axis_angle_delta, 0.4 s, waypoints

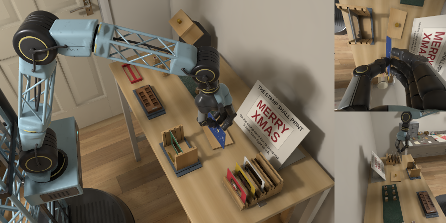R 708 -128 237, 16 3 -99, 97 19 17, 0, tips 0 -12 175, 30 9 178, 0 9 178, -30 9 178. Base. Camera 436 -848 1163, 9 66 -75, 97 -22 -7

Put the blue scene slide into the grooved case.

position: -9.4 6.1 -2.4; rotation: 0.32 0.94 0.12 0.5; thumb: 0.0 0.6 -0.3; index: 0.0 -0.3 -0.1; middle: 0.0 -0.3 -0.1; ring: 0.0 -0.3 -0.1
base: 0.0 0.0 0.0
